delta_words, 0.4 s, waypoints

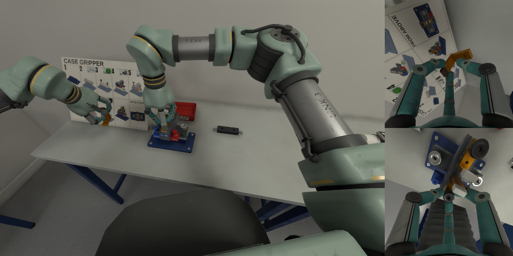R -102 346 357, 0 100 0, 97 0 -25, 24, tips 0 -20 146, 17 9 146, -17 10 146. L -356 357 429, -3 85 53, 5 53 -85, 24, tips 0 26 147, 16 -7 148, -16 -7 148. Base. Camera 505, 0 72 69, 100 0 0

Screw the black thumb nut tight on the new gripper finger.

R right 0 cw 1 close 4t500501500i498499500m503498499 L right 0 close 15t500500500i492501497m508501497 B500500500
